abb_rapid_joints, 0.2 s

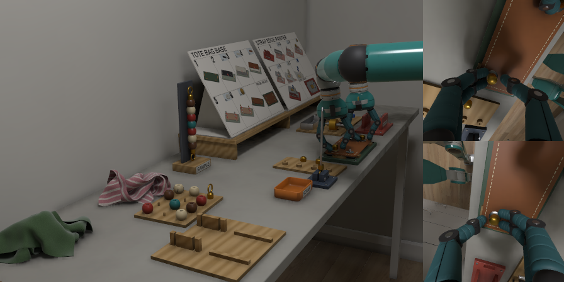R joints 68 58 -54 117 83 -98 64, 385 -181 41, -13 -1 -99, 99 9 -13, 20, tips 0 -21 146, 12 16 145, -12 16 145. L joints 100 25 -82 78 -84 81 -96, 455 -48 41, -13 -3 -99, -97 -19 13, 21, tips 0 20 145, 12 -16 146, -12 -18 146. Torso joints 455. Base. Camera 273 1489 484, 34 -90 -27, -94 -35 -3
T_ROB_R: MoveAbsJ [68.4,58.0,-53.7,116.5,82.9,-97.9,64.5], vmax, fine, tool0;
T_ROB_R: g_MoveTo 19.8;
T_ROB_R: Set_thumb [0.0,-21.0,145.7];
T_ROB_R: Set_index [11.5,15.8,145.5];
T_ROB_R: Set_middle [-11.5,16.1,145.3];
T_ROB_L: MoveAbsJ [100.1,25.2,-82.2,78.5,-83.5,80.6,-96.2], vmax, fine, tool0;
T_ROB_L: g_MoveTo 20.5;
T_ROB_L: Set_thumb [0.0,20.5,145.3];
T_ROB_L: Set_index [11.5,-16.3,145.9];
T_ROB_L: Set_middle [-11.5,-18.1,145.5];
Set_torso [455.3];
Set_base [0.0,0.0,0.0];

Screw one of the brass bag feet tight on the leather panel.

T_ROB_R: MoveAbsJ [68.2,58.0,-53.8,116.3,82.7,-97.8,64.3], vmax, fine, tool0;
T_ROB_R: g_MoveTo 29.8;
T_ROB_R: Set_thumb [0.0,-23.6,145.2];
T_ROB_R: Set_index [11.5,24.8,146.6];
T_ROB_R: Set_middle [-11.5,23.2,146.4];
T_ROB_L: MoveAbsJ [99.9,25.0,-82.3,78.1,-83.6,80.4,-96.1], vmax, fine, tool0;
T_ROB_L: g_MoveTo 27.9;
T_ROB_L: Set_thumb [0.0,23.0,145.2];
T_ROB_L: Set_index [11.5,-22.7,146.8];
T_ROB_L: Set_middle [-11.5,-22.0,146.1];
Set_base [0.0,0.2,0.0];
